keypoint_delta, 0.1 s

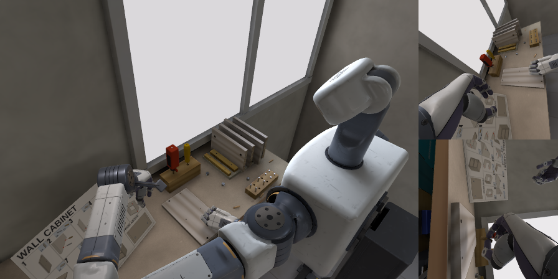R 32 966 687, -34 53 78, -90 -42 -11, 0, tips 18 36 106, 19 54 107, 7 44 68, -10 42 60, -21 40 54. L -176 712 566, 0 100 0, -12 0 -99, 26, tips 15 -26 125, 24 -67 125, 6 -67 125, -10 -40 66, -21 -39 60. Base. Camera 1031, 2 64 77, 100 -4 0

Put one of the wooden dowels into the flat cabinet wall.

R501504481495491505487493497t500502499i500497498m500500500r500501499l500501499 L500500500501500504500500495t500500500i500500500m501500500r500500500l501500500 B500500500
